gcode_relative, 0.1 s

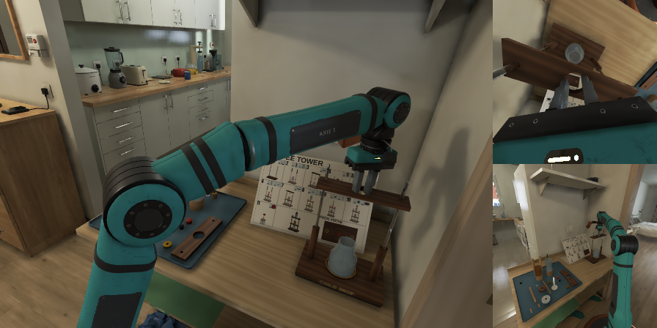R 388 -653 313, 0 0 -100, -19 98 0, 25. Base. Camera -217 -338 676, 90 -1 -44, 1 -100 4

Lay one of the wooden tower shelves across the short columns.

G91 G1 X0.0 Y-0.2 Z-21.1 A0.0 B0.0 C0.0 S32.0
